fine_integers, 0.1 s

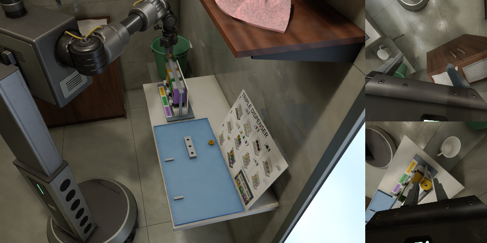R 681 -194 1055, 0 0 -100, 100 5 0, 36. L 540 330 1261, 0 0 -100, 0 100 0, 110. Camera -493 -888 1941, 62 32 -72, 47 -88 1
68051,-19381,105525,-21682,-22716,24,3599,54001,32996,126070,9,-31412,12,11000

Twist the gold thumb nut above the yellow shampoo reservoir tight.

68070,-19380,105505,-20256,-23996,28,1499,53977,32980,126067,18,-31411,6,11000
